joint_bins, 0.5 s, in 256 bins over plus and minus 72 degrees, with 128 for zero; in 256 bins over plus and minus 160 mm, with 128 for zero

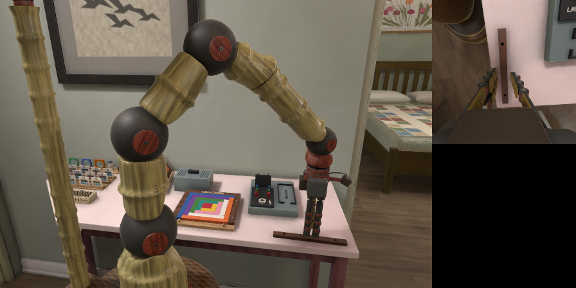R joints 40 0 33 100 0 47 -143, 408 -311 49, 0 1 -100, 97 22 0, 32. Torso joints 21. Base. Camera -419 -391 596, 85 41 -33, 43 -90 -1

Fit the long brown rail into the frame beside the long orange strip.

128 130 130 129 128 123 128 62 128 128 128 128
